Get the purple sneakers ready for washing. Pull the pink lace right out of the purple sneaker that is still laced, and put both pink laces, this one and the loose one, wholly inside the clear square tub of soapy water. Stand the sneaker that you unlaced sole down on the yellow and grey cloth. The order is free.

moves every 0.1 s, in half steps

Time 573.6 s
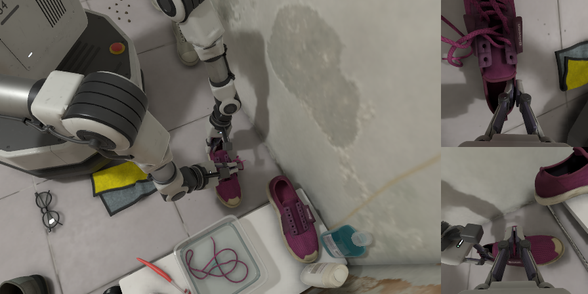C565 R519695326573554541526533409004e464588308 L503718351480593470405474483003e484596387

hold
R501496498
R507492499
R512488500
R509488500
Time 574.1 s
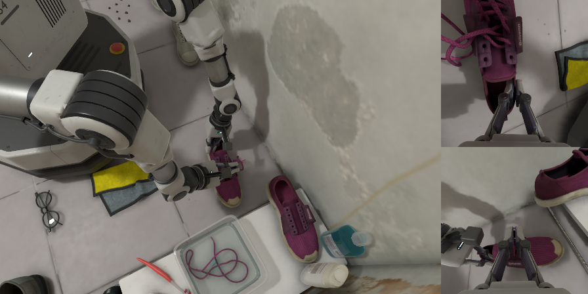C565 R520694326573554541526533409004e464587308 L503718351480593470405474483003e484596387

hold
hold
hold
hold
R500500500500500500523
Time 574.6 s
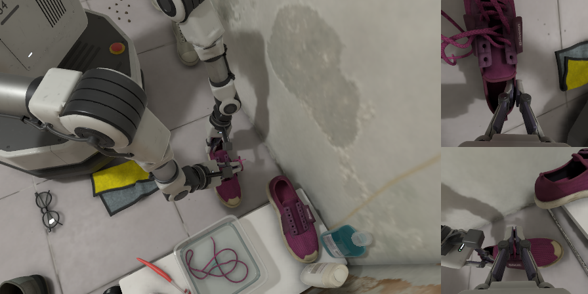C565 R521693326573554541526533409004e464586308 L503718351480593470405474483003e484596387

hold
hold
hold
hold
hold
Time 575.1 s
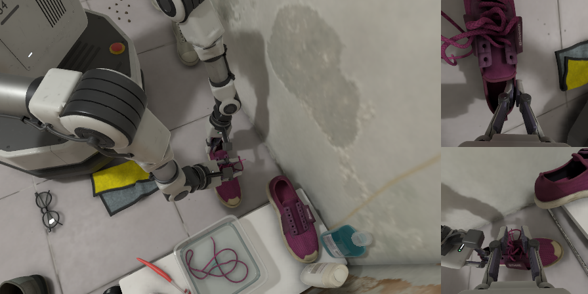C565 R521693326573554541526533409027e464586308 L503718351480593470405474483003e484596387

hold
hold
hold
R475506495
R450516490
R442518488
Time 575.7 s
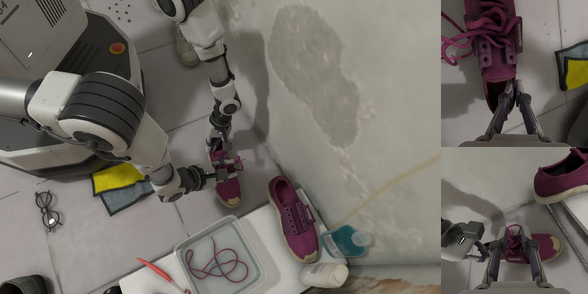C565 R516694324573554541526533409027e463587306 L503718351480593470405474483003e484596387

R452516491
R471510495
hold
hold
hold
R488512505500500500492
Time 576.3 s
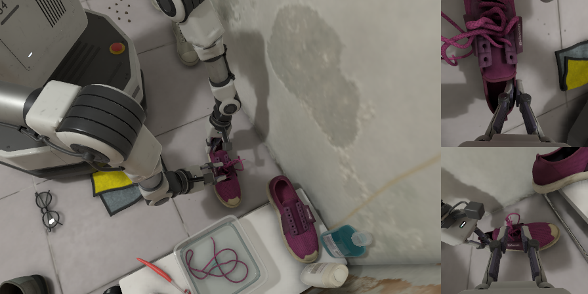C565 R510697323573554541526533409027e463589303 L503718351480593470405474483003e484596387

R476526510
R473536515
R479536516
R493534517
R507530516
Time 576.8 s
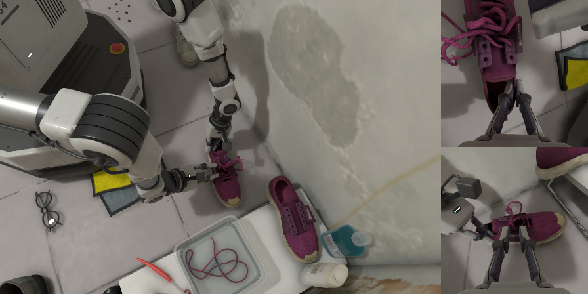C565 R505704326573554541526533409019e464597305 L503718351480593470405474483003e484596387

R515522513
R516514512
R512506507
hold
hold
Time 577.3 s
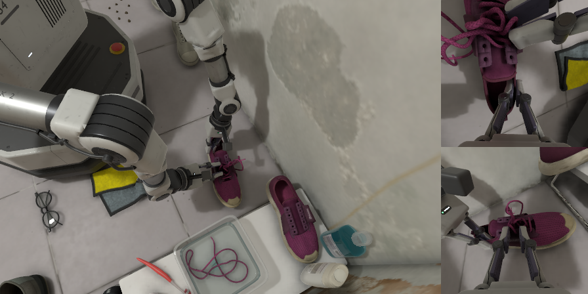C565 R508709329573554541526533409019e464600308 L503718351480593470405474483003e484596387

hold
R500498500500500500481
hold
hold
hold
hold
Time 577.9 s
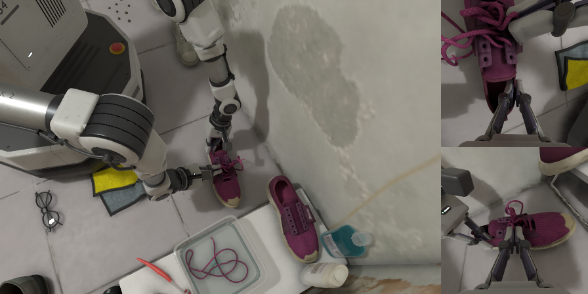C565 R508709329573554541526533409002e464600308 L503718351480593470405474483003e484596387

hold
R503486495
R505474491
R506468490
R505470491
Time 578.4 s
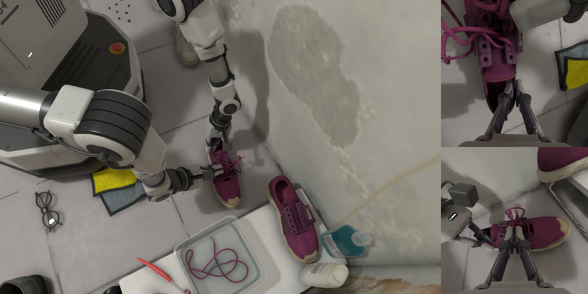C565 R509704327573554541526533409002e464596307 L503718351480593470405474483003e484596387

R504480493
hold
hold
hold
hold
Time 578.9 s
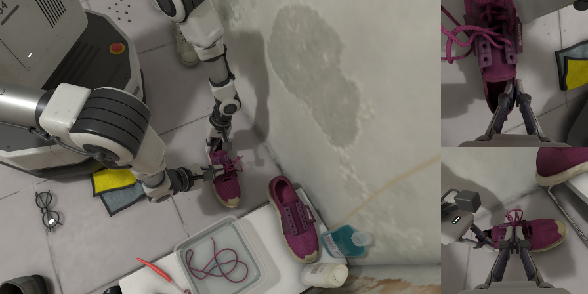C565 R510702326573554541526533409002e464594306 L503718351480593470405474483003e484596387

hold
R505482496500500504500
R508464491500498509500
R511454488499496511500
R512454486499496511500
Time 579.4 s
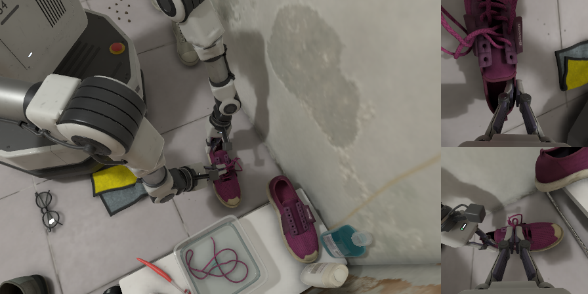C565 R511696325569559542526535410002e463587306 L503718351480593470405474483003e484596387

R512454486499498511500
R511456485499498511500
R510460487499498511500
R509466489500498509500
R506478494
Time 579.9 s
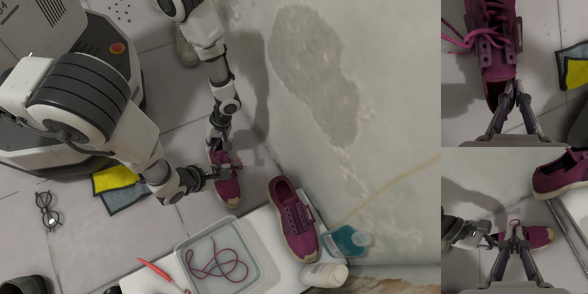C565 R514686321563565543524536410002e461575305 L503718351480593470405474483003e484597387

hold
hold
hold
hold
hold
hold
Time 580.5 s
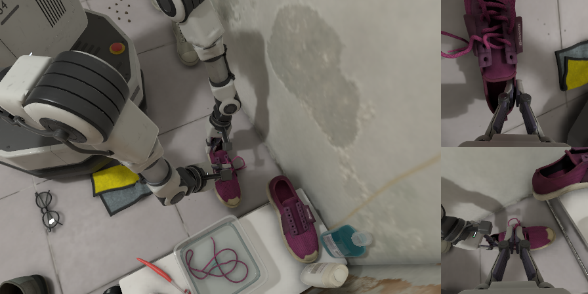C565 R514685321563565543524536410002e460574304 L503718351480593470405474483003e484596387

R512486500499496506500
R527474497496494511500
R532468495495494513500
R528472495496496511500
R516482495
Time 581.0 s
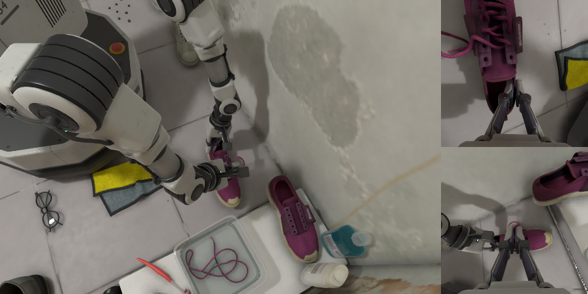C565 R520680320555571543525536410002e459569306 L503718351480593470405474483003e484596387

hold
R500498500500500500500
hold
hold
hold
R513486498
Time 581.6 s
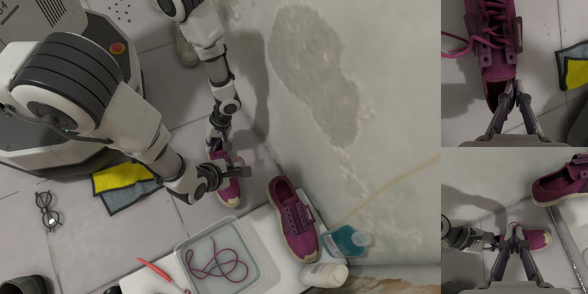C565 R521679320555572543525536410002e459569306 L503718351480593470405474483003e484596387

R524478495
R518480496
R508488498
hold
hold
hold
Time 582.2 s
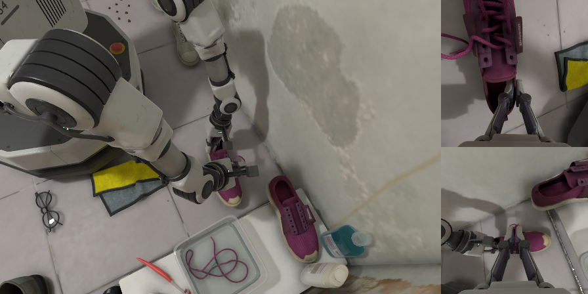C565 R523677320554572544525536410002e459568307 L503717351481593469405474483003e485596387

R479498493
R456506489500502496500
R442514488500502496500
R439520491502502497500
R438526492
